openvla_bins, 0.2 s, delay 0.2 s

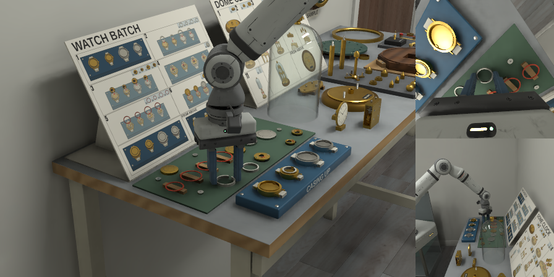R 35 73 1160, 2 91 41, -97 12 -22, 38. Camera 565, -1 -91 -41

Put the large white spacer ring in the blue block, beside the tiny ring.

144 113 127 128 130 129 70
